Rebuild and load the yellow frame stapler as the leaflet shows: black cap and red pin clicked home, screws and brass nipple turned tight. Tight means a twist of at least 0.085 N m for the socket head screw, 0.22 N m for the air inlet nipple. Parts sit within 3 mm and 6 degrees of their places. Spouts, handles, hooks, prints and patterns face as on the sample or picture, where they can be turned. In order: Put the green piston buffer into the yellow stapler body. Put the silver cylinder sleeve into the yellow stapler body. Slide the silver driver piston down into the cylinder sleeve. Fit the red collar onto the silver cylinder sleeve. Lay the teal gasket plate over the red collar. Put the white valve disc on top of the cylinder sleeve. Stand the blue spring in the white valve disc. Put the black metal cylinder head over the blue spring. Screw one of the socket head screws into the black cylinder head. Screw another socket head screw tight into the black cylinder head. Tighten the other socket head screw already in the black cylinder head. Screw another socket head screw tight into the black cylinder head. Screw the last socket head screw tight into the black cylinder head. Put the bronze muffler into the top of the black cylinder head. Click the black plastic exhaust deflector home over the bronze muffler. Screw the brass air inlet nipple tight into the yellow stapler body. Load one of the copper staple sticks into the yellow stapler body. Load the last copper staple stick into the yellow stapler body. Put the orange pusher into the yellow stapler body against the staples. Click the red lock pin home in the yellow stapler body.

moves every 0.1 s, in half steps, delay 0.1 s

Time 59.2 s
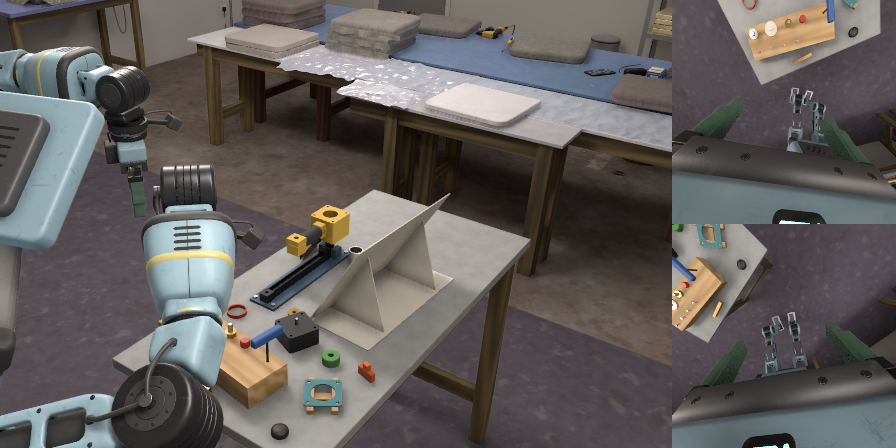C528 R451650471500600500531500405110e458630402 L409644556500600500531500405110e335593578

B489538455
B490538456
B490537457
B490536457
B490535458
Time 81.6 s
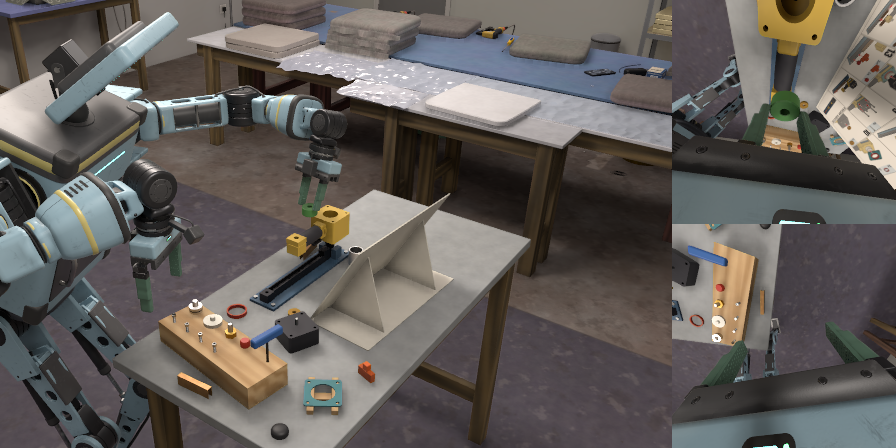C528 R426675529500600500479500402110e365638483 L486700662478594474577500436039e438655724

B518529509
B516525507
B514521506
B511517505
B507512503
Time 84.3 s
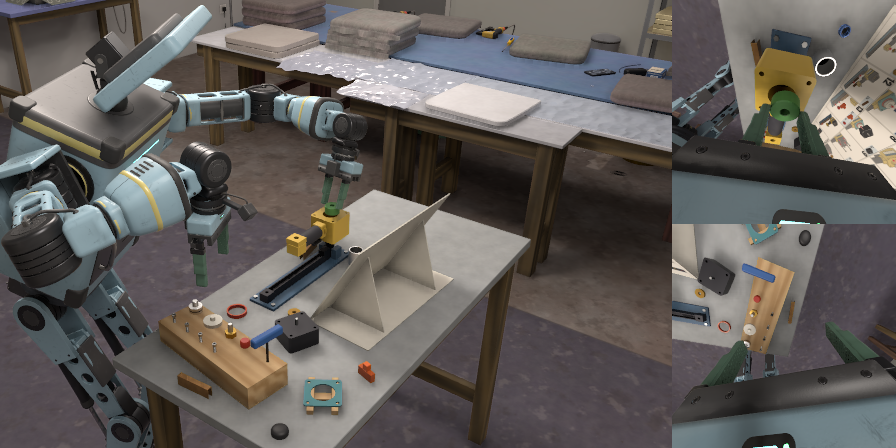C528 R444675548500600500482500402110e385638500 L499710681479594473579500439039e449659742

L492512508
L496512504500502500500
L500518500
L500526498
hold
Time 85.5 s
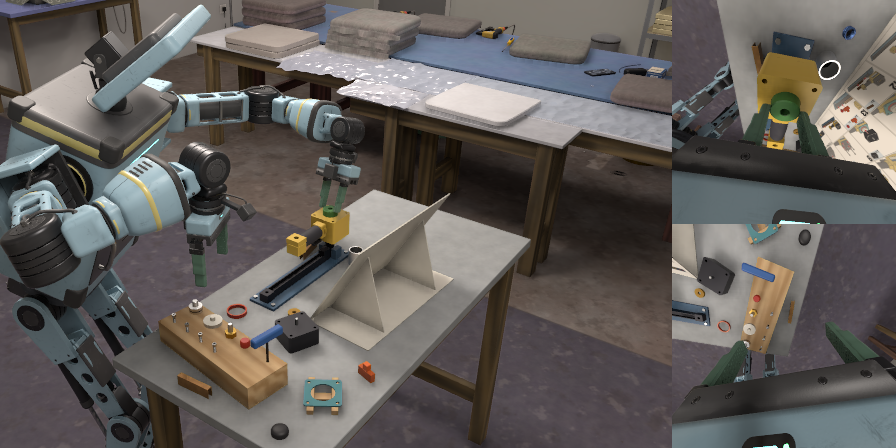C528 R443675548500600500483500402110e385638500 L498713682479594473579499438039e448661744

L498538500
hold
hold
hold
hold
hold
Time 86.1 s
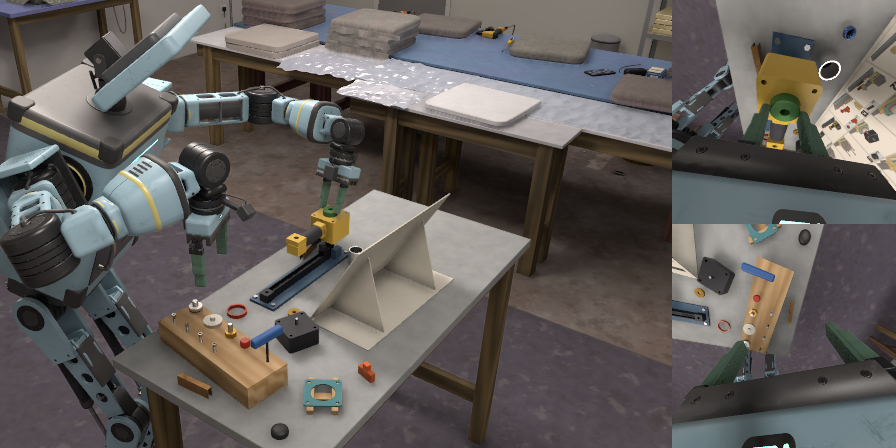C528 R443675548500600500483500402110e385638500 L498714682480594472579499438039e448661744

L498534500502500502510
L498534500502500502509
hold
R502500500 L502502500500500500500
hold
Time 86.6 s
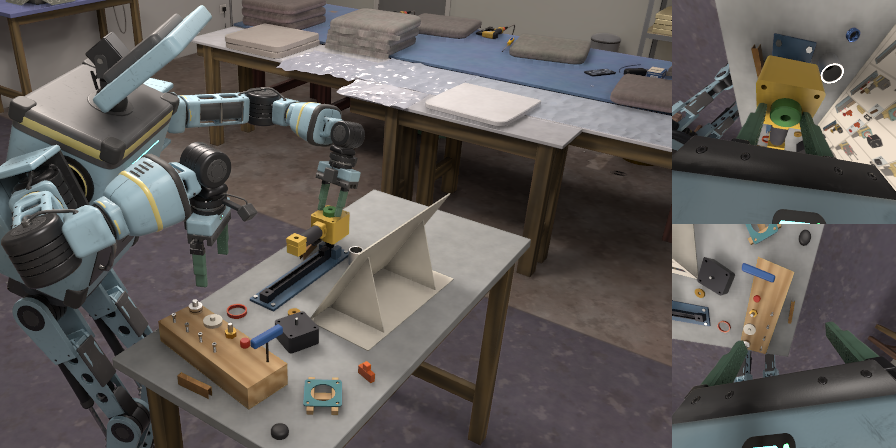C528 R443675548500600500483500402110e385638500 L498716682479594473579500438047e448662744

hold
hold
hold
L502492500
L502480500
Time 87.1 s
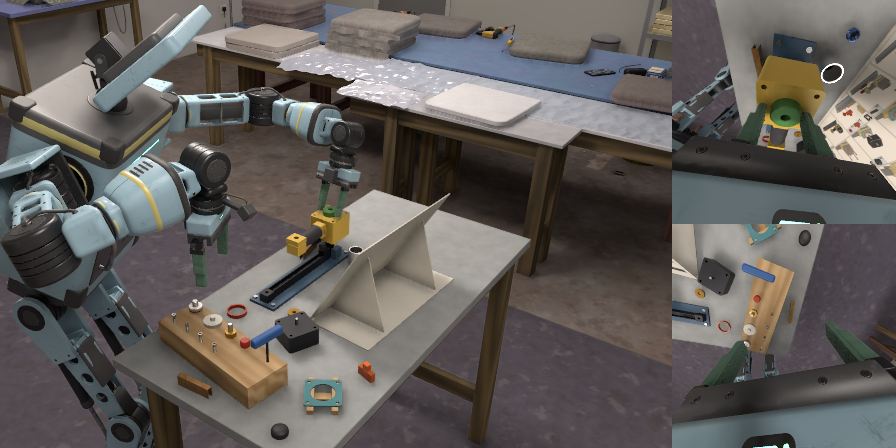C528 R443675548500600500483500402110e385638500 L498716682478594473578500438048e448662744

L502474500
L500478500
L500488500
hold
L500502500
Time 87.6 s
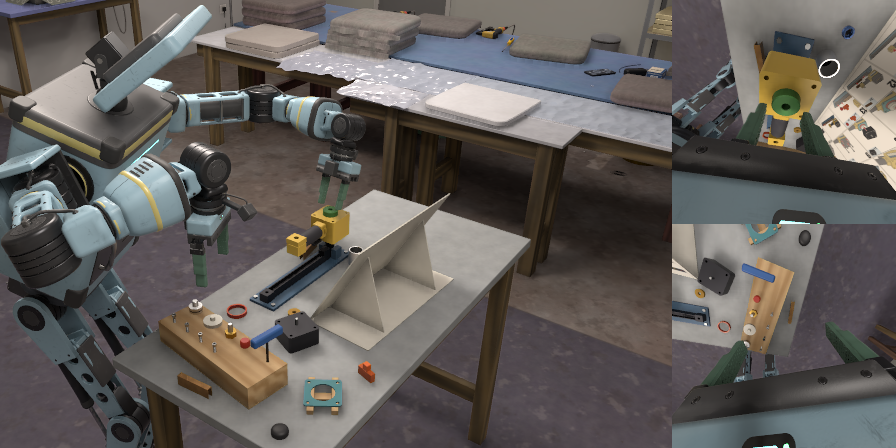C528 R444675548500600500482500402110e385638500 L498711682479594473579500438048e448660744

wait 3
L500500500500500500460
L500500500500500500460
L500500500500500500460
L500502500500500500467
hold
hold
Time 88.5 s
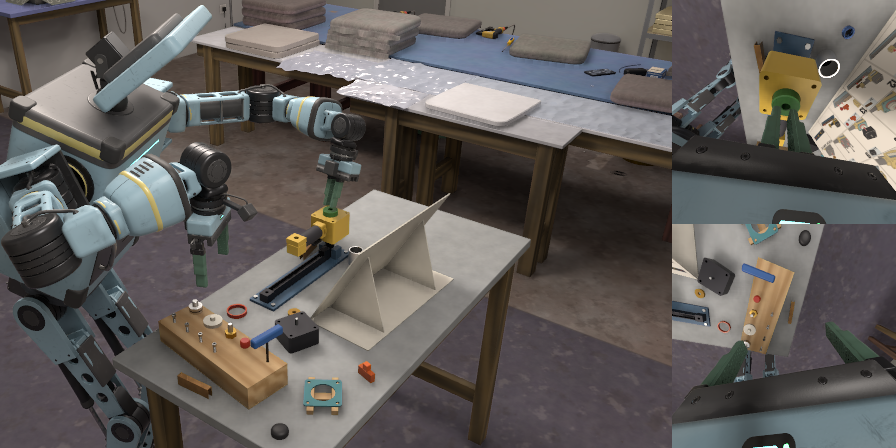C528 R444675548500600500482500402110e385638500 L498711682479594473579500438004e448660744

L500500500504500498500
L500502502512500492500
L502502502519500485500
L504502502525500481500
L504500502527500479500
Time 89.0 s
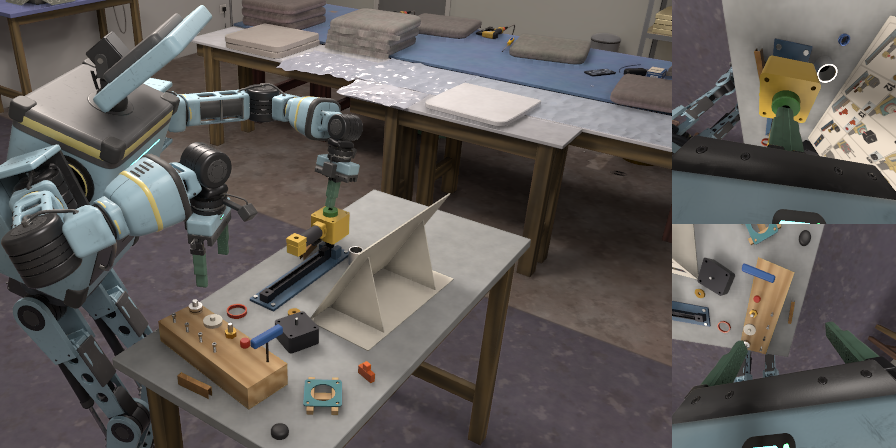C528 R444675548500600500482500402110e385638500 L498712683484597481579500438000e448659744

L504502504527500479500
L502508502519500483500
L500522500510500492500
L500532502
L500534502
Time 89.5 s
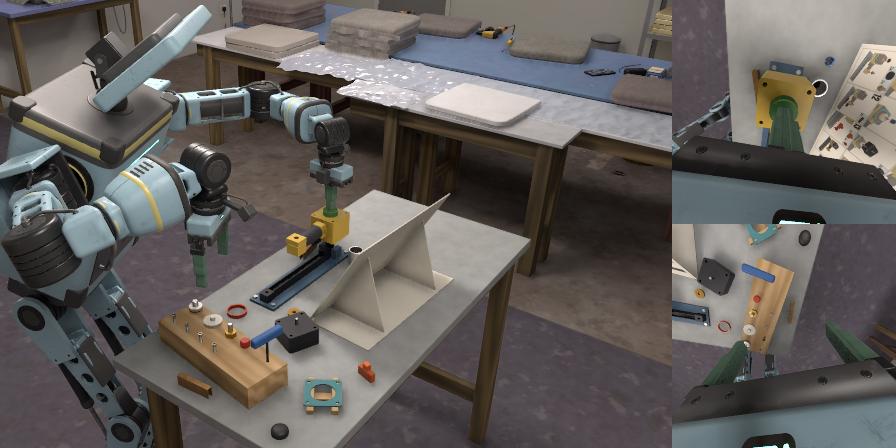C528 R443675547500600500482500402110e385638500 L499714683500600500578500438000e449657742

L500548502e500514500
L500564502e502518498
L500572502
L500572502
L500568502
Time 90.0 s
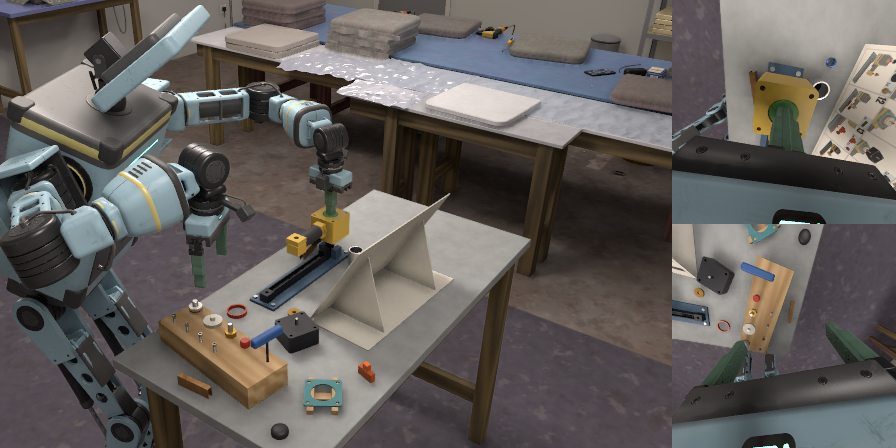C528 R443676547500600500483500402110e385638500 L499718683501600500579499438000e450658742

L500562502
L500560502
L500558502
L500556502
L500554502
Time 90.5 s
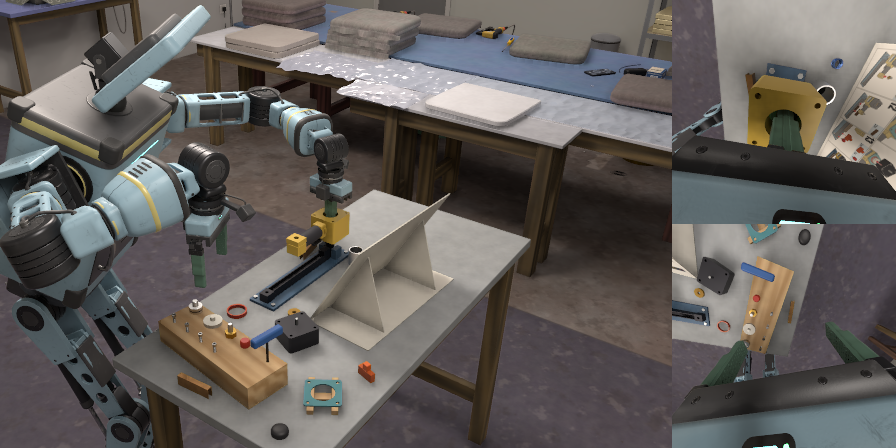C528 R443676547500600500483500402110e385638500 L499724683501600500579500438000e450661741

L500550502
hold
hold
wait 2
L500538502
L500524502
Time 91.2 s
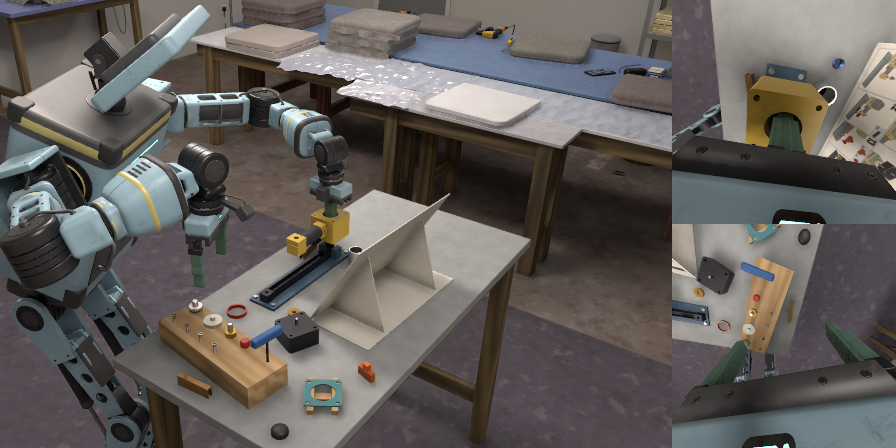C528 R443675547500600500482500402110e385638500 L499725683501600500579500438000e450662741

L500500500
L500474500
L500450500
L498444500500502500500e498470504
L500458498498516502500e500474500
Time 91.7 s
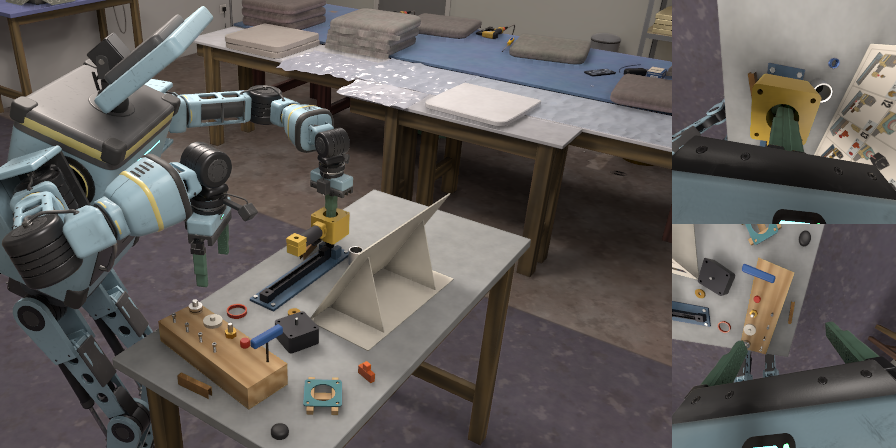C528 R444675548500600500482500402110e385638500 L499718683500600500578500438000e450660742

L504472498496530504500
L508480496496536506500
L514484493498538506500
L516488491498538506500
L520492491498536506500
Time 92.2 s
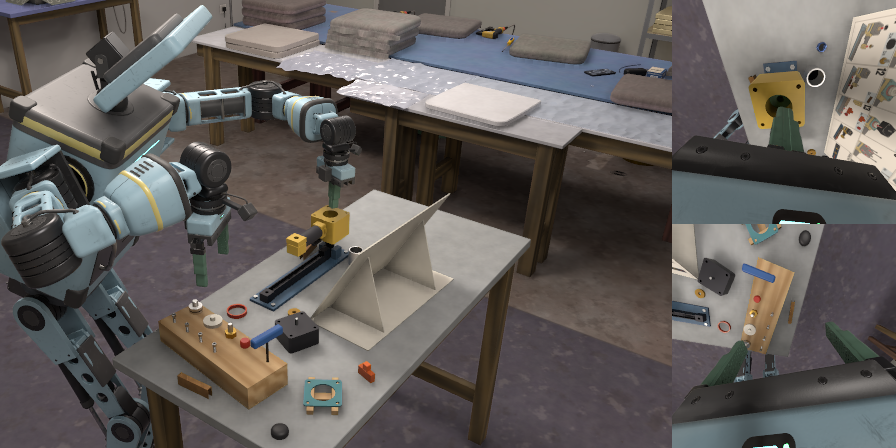C528 R444675548500600500482500402110e385638500 L501711682496600498557501418000e451656740

L522496491498536506500
L524500489498536506500
L526502489498536506500
L527502487498538506500
L528508489498538506500
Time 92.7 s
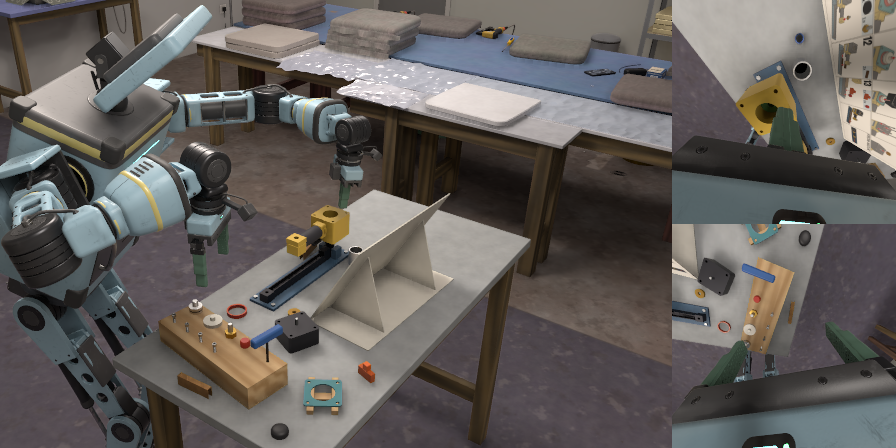C528 R444675548500600500483500402110e385638500 L507710679489599499526501403000e455656731

L530516489498536506500
L528526489498536506500
L526538489498534504500
L522562491500526504500e506522454
L514580495500518502500e504530464
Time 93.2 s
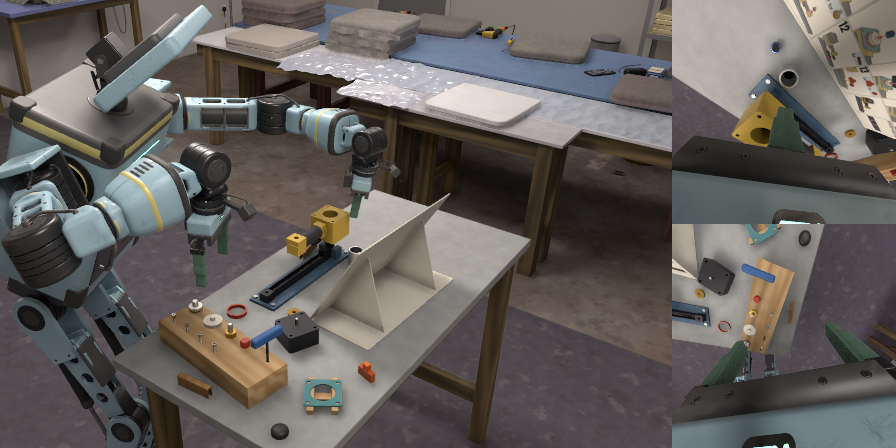C528 R444675548500600500482500402110e385638500 L515717676484599501493500400000e459658718

L508580498
L502570500500502500500
L500548500
L500528500
L500512500
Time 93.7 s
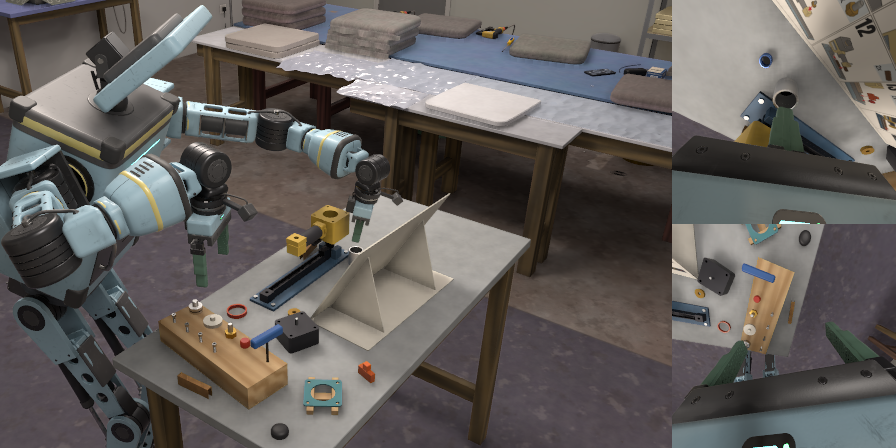C528 R444675548500600500483500402110e385638500 L516734676482598502487500401000e459667711

hold
hold
hold
hold
L500502500500500500540
L500502500500500500540
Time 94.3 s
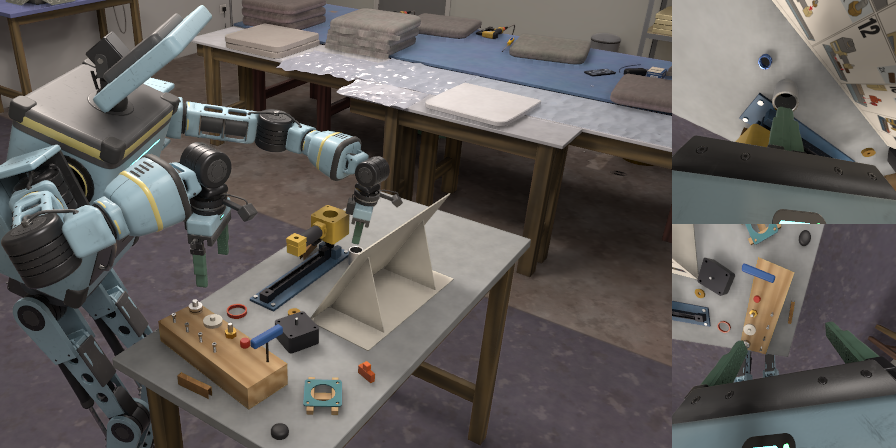C528 R444675548500600500482500402110e385638500 L516735675483598502487500401000e459667711

L500500500500500500540
L500500500500500500534
hold
hold
L502508500
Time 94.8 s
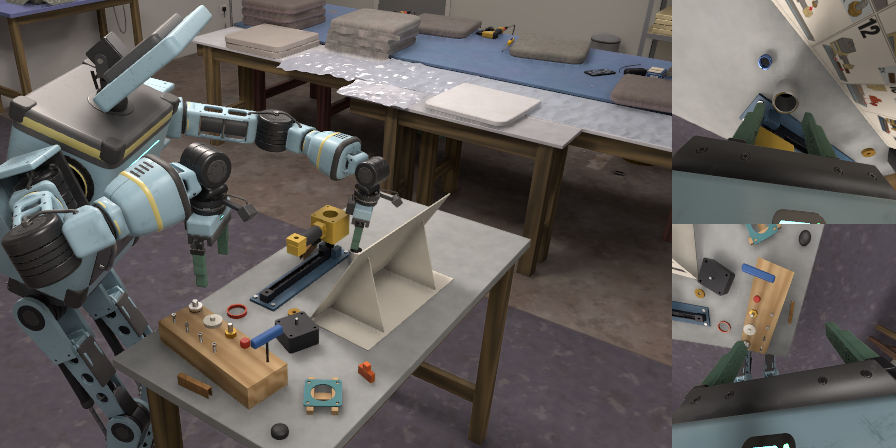C528 R444675548500600500482500402110e385638500 L516735675483599502487500401053e459668711

L502520500
L502532500
L502536498
L500528498
hold
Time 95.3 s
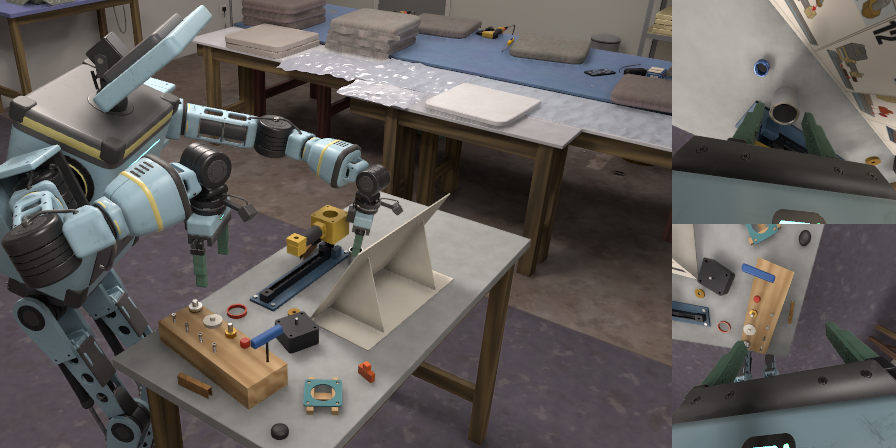C528 R444675548500600500482500402110e385638500 L517742675483598502487500401053e459671708

hold
hold
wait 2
L500500500500500500483
hold
hold
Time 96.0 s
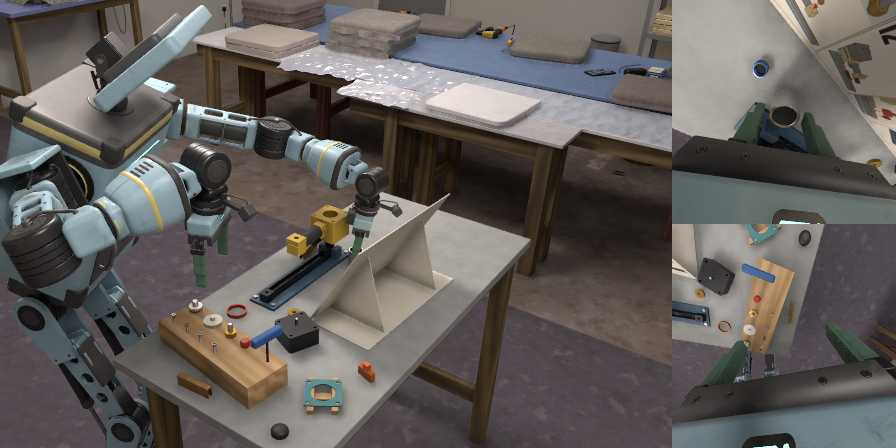C528 R444675548500600500483500402110e385638500 L516743675483598502487500401045e459671708

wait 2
L500502500500500500494
L500496500
L500484500
L502460500
L500432502
L498410500500498500500e505450522
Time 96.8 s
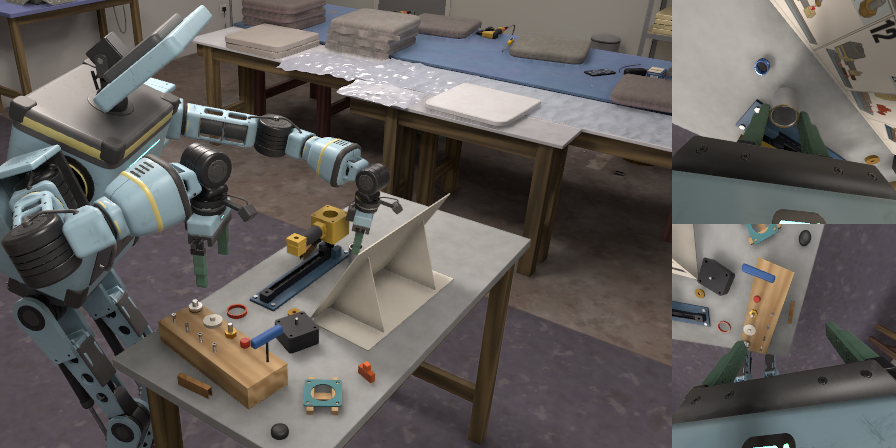C528 R444676548500600500483500402110e385638500 L517739675483599502487500401040e459670709

L498398500e505444518
L498396500500498502500e503448512
L498398500500498502500e500452508
L494406502e499454512
L486420505500498500500
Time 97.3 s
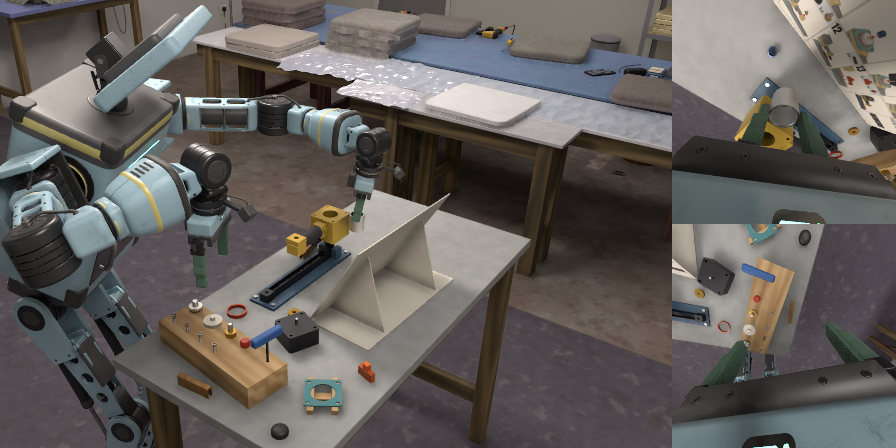C528 R444676548500600500482500402110e385638500 L516712676483598502489500401040e460656714

L474444511
L467464515498498500500
L455488520
L443506524500498502500
L443520524
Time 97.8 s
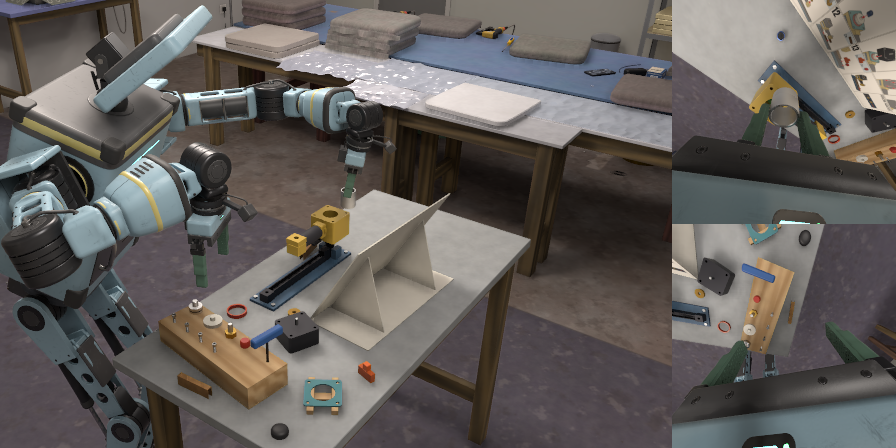C528 R444675548500600500483500402110e385638500 L509699679483599501490500400040e457650725

L455530518
L472530511
L488526506e493506514
L498516502
L500506500
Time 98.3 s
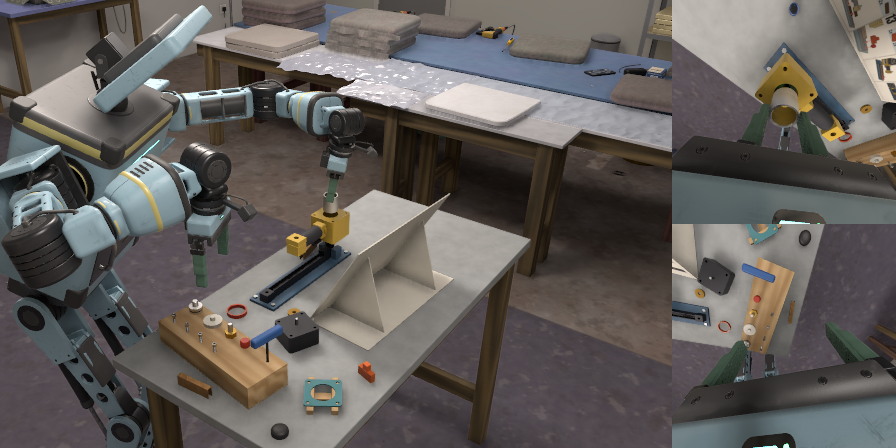C528 R444675548500600500482500402110e385638500 L498705683482598501491500400040e453654736

hold
hold
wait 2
L500502498
L500504498
L500508498
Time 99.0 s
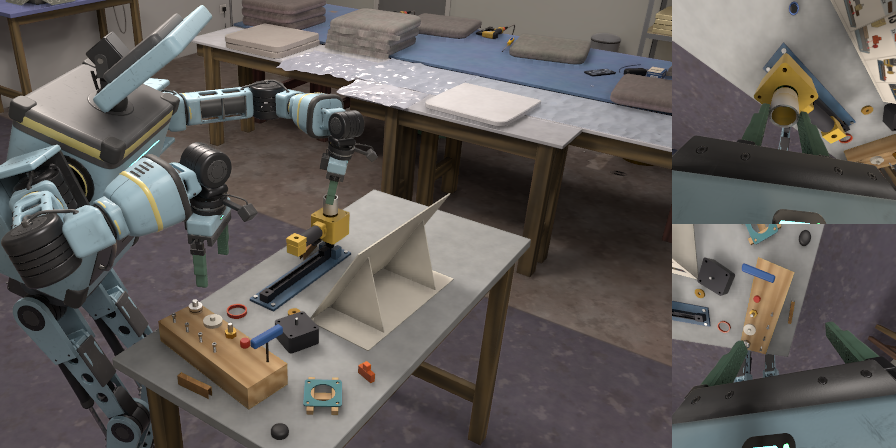C528 R444675548500600500482500402110e385638500 L498706683482598501491500400040e453654736

L500512500
L500518500
L500524500
L500530500
L500534500
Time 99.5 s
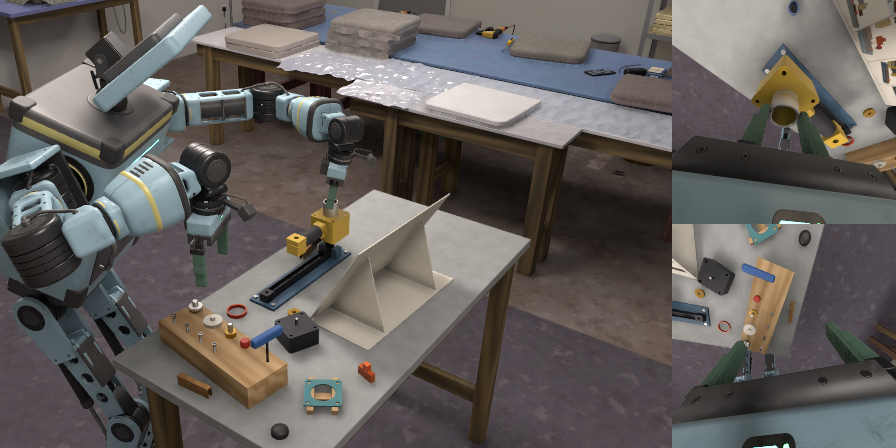C528 R443675548500600500483500402110e385638500 L498710683482598501491500400040e453656736

L500536500
L500532500
L500522500
hold
hold
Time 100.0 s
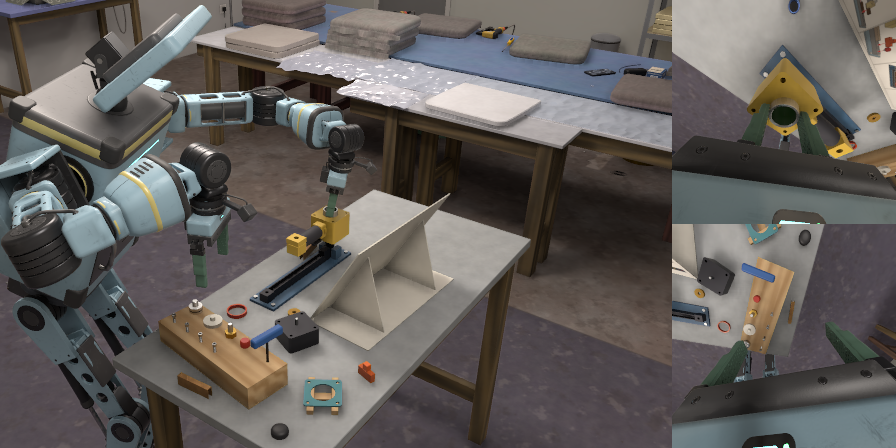C528 R443675548500600500483500402110e385638500 L498716683482598501491500400040e453659736

hold
hold
L500508500500500500511
hold
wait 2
L498490500
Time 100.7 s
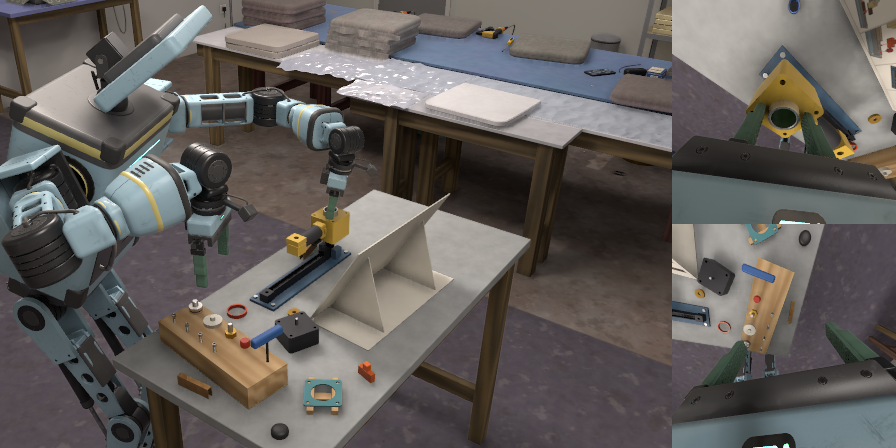C528 R444675548500600500482500402110e385638500 L498717683482598502491500400051e453659736

L498476500
L498466496
L494466490500500498500
L481472479
L464482463500500498500e502486498
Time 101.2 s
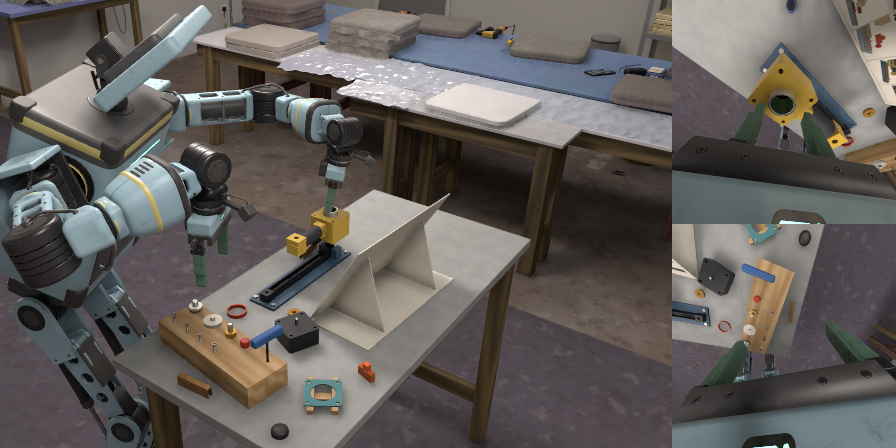C528 R444675548500600500482500402110e385638500 L497710681483599501491500400051e453657736

L450492444500500496500
R500500500 L439502431500502496500
L433510425500502496500
L431514423500500496500
L431514423500500496500e513504467
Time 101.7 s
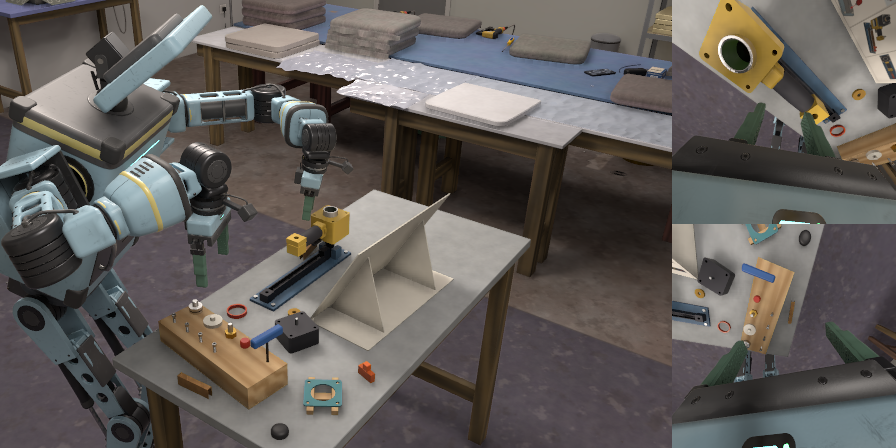C528 R444675548500600500482500402110e385638500 L482709664487599502490500400051e454656733

L431512423498502496500e514502459
L431512423498502496500e516504451
L431514423500500496500
L431514423500500496500
L431512423498502496500
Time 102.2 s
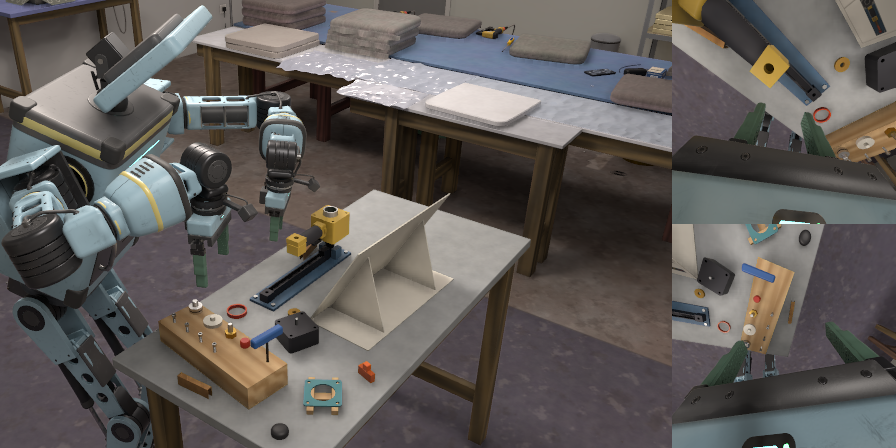C528 R444676548500600500482500402110e385638500 L463713643491600501490500401051e458657721

L431512423498502496500
L431512423500502496500
L431514423500500496500e502502416
L431514423498500496500e498500412
L431512423498502496500
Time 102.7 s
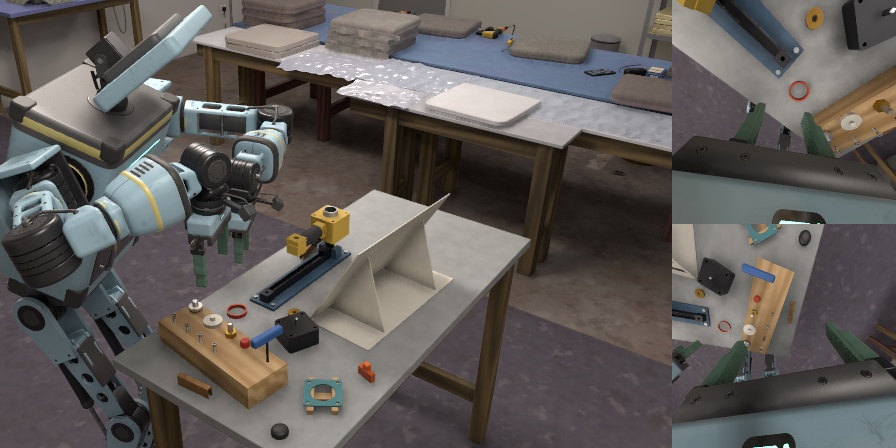C528 R444675548500600500482500402110e385638500 L443716622495600501489500401051e461660700

L431512423500502496500
L435512425500502496500
L437516431498500496500
L446518442498500496500
L460522456
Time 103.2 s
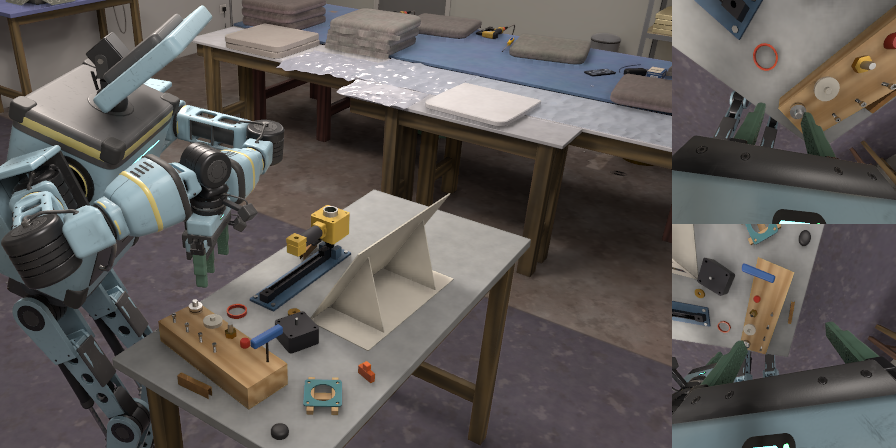C528 R444675548500600500482500402110e385638500 L425720602499600500487500401051e457662675

L477524471
L489522486
L496516498
hold
hold
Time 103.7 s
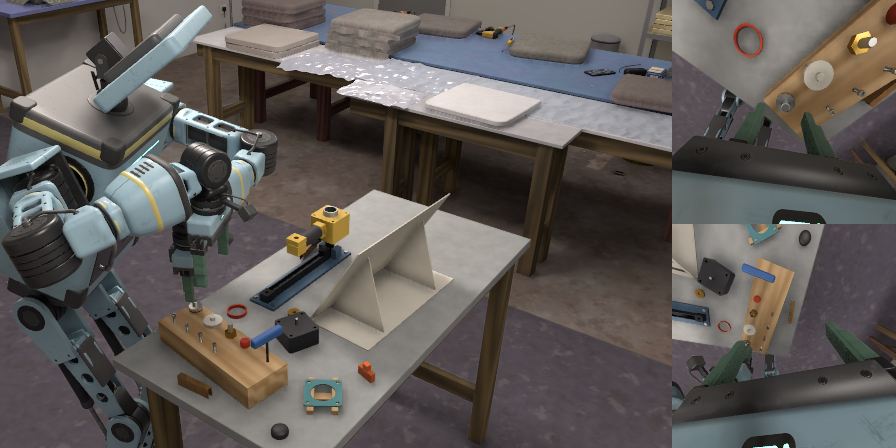C528 R444675548500600500483500402110e385638500 L421725597500600500487500401051e453665667

hold
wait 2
L504512496500500498474
L504526494
L502532496
L502530500e498510500
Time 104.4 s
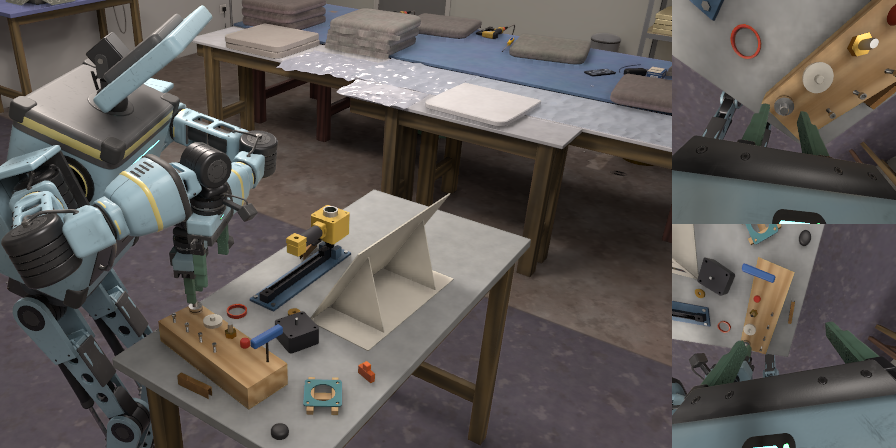C528 R444675548500600500482500402110e385638500 L421728596500600500487500401032e453667666

L500518500
hold
hold
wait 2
L500500500500500500482
hold
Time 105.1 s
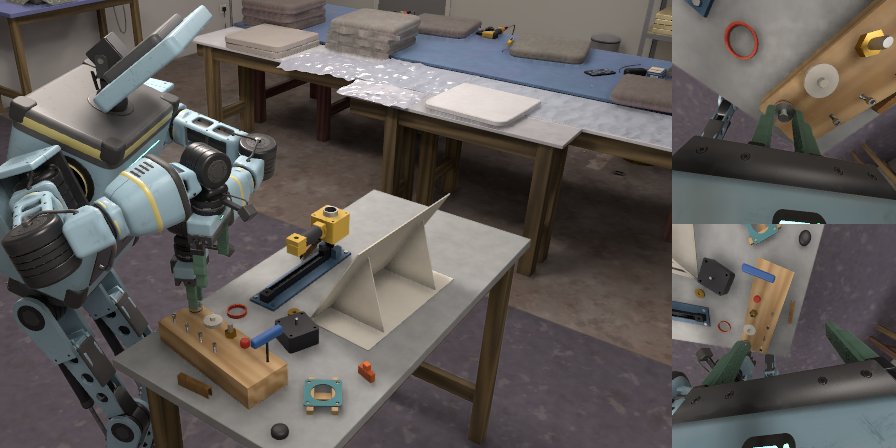C528 R444675548500600500482500402110e385638500 L421732596500600500487500401025e452668666

hold
hold
L500494500
L500482500
L500464500
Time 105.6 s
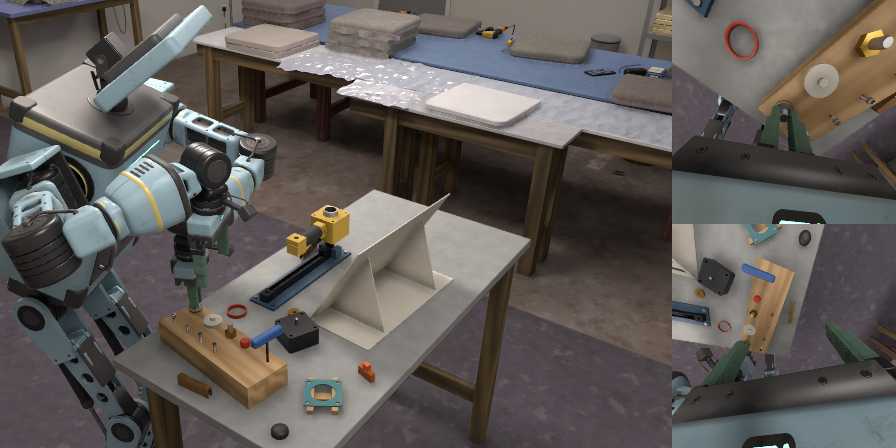C528 R444676548500600500482500402110e385638500 L421731596500600500487500401012e452668666

L500448500
L500438500
L500438502
L502446504
L508454510e506470512
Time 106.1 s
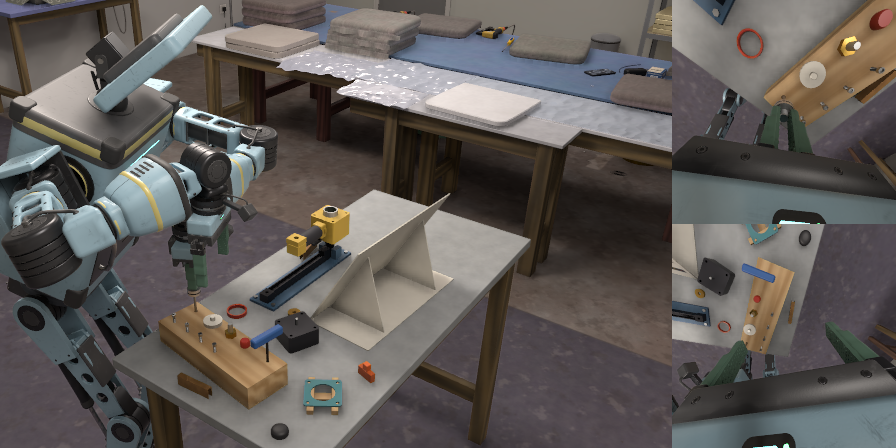C528 R444675548500600500483500402110e385638500 L421718596500600500487500401012e453661666

L523458525e513472529
L542462546e522478555
L557468564500502502500e527484579
L567474575
L571478579
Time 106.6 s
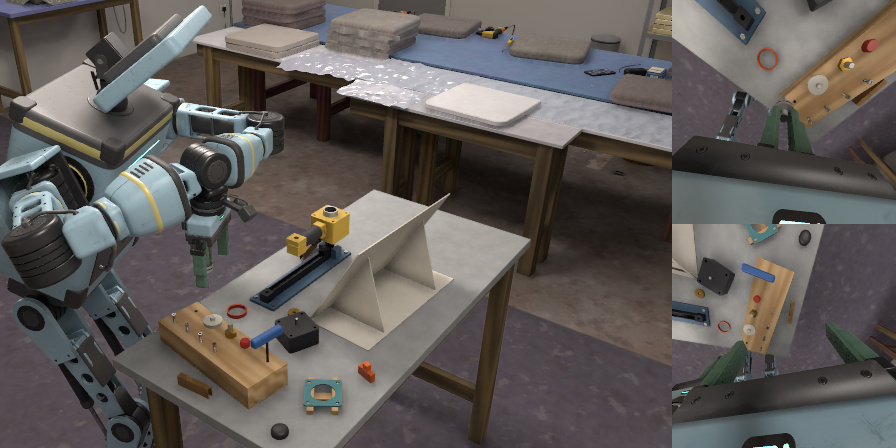C528 R444676548500600500482500402110e385638500 L430707605500600500487500401012e458655677

L571480581
L571480581
L573480581
L573480581
L571478579e492486584
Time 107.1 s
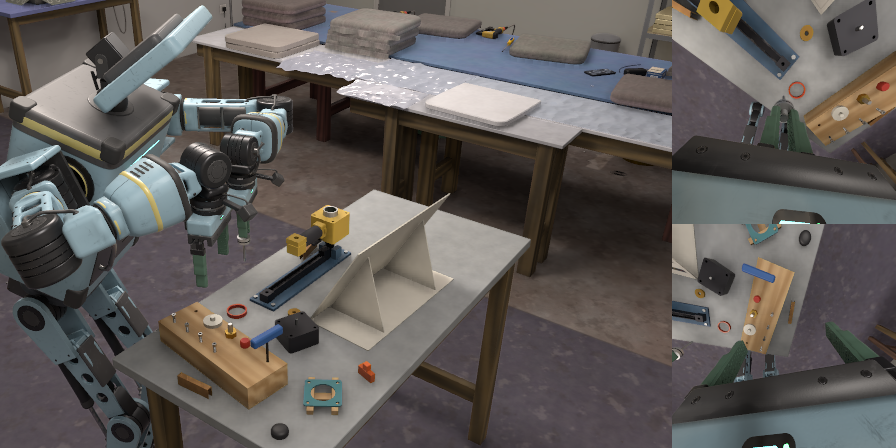C528 R444675548500600500483500402110e385638500 L449701628500600500486500401012e461653704

L571478581e487486579
L573480581e483492575
L573480581500502500500e481492569
L571480579
L571480579
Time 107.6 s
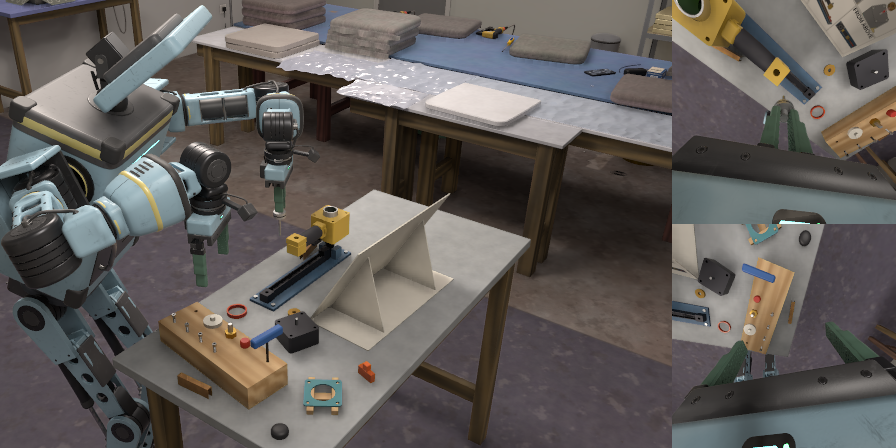C528 R444675548500600500482500402110e385638500 L469695650500600499486499401012e457650725

L571478579
L571480579
L571482579
L565486573e487490525
L557492562e489490518
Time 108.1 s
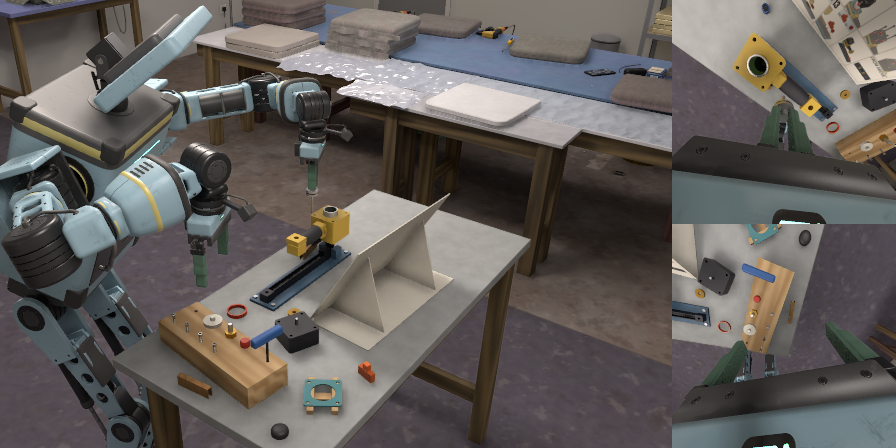C528 R444675548500600500482500402110e385638500 L489690672500600499485499401012e452650738

L542504546
L527522529
L515536513
L506544504500500500500
L500550500
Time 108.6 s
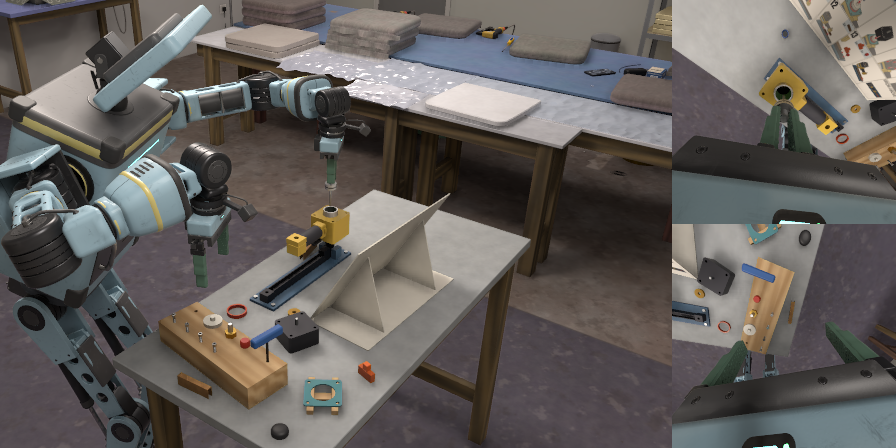C528 R444676548500600500482500402110e385638500 L499693683500600500485500401012e450650741

L500548500
L500538500
L500524500
L500512500
hold
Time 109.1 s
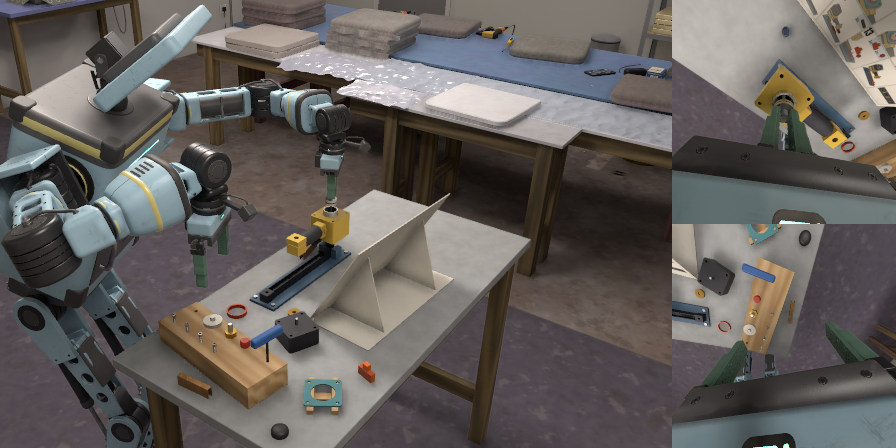C528 R444675548500600500483500402110e385638500 L500704683500600500485500401012e450656742

hold
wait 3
L496510498
L494520498
L498520500
L502514500
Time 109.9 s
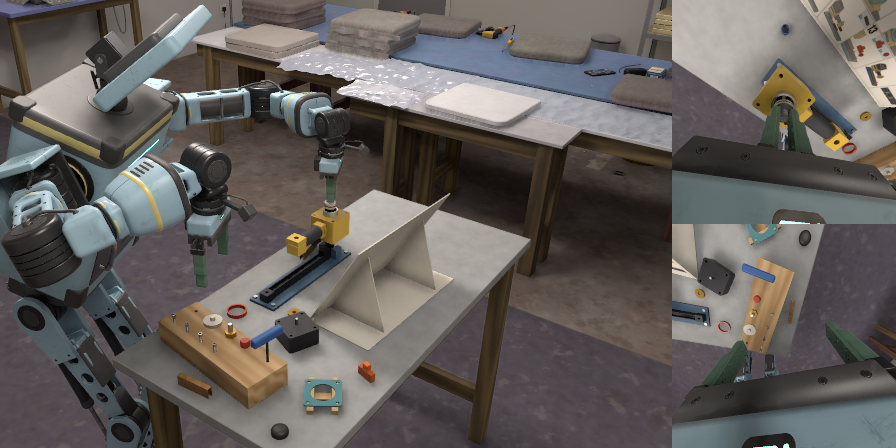C528 R444676548500600500483500402110e385638500 L499707683500600500485499401012e450657742

L502516500
L500522500
L498530500
L498528500
L498526500
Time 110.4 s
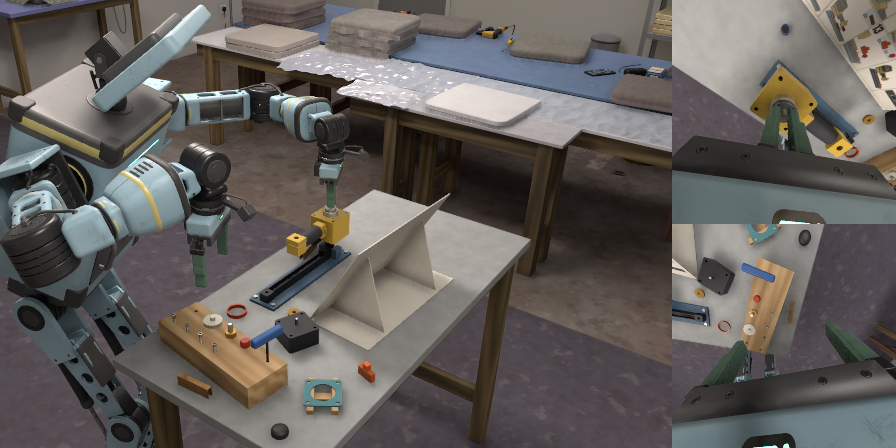C528 R443675548500600500483500402110e385638500 L499711683501600499485499401012e449659742

Le500500500
hold
hold
hold
L498508500
L498504500
